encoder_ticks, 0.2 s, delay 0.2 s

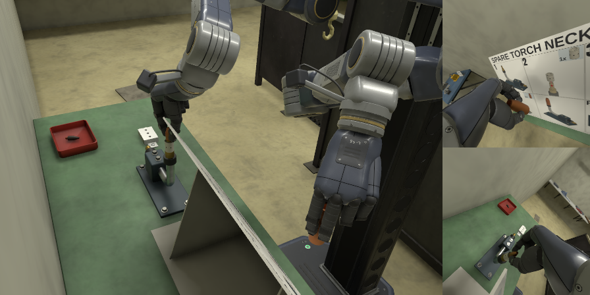R joints 1 107 -109 72 90 -108 143, 508 -67 187, 0 0 -100, 21 -98 0, 1, tips 15 36 124, 17 58 125, 7 45 63, -10 43 56, -22 42 51. L joints -55 64 63 128 -69 -92 -20, 402 270 206, 0 0 -100, -77 -64 0, 17, tips 15 -30 124, 24 -61 126, 6 -61 126, -10 -43 56, -22 -42 51. Torso joints 573. Base. Camera 720 545 607, -39 -72 -58, -89 45 4
2057,3261,806,2867,3074,818,3673,1,15,36,124,17,58,125,7,45,63,-10,43,56,-22,42,51,1422,2782,2765,3509,1266,1004,1816,17,15,-30,124,24,-61,126,6,-61,126,-10,-43,56,-22,-42,51,573,0,0,2048

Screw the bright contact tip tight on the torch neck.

2000,3263,736,2733,3208,778,3800,0,15,35,124,17,58,125,7,44,63,-10,43,56,-21,42,51,1422,2783,2765,3510,1266,1003,1815,2,17,-46,119,22,-52,123,6,-54,123,-10,-44,56,-22,-42,51,573,0,0,2048
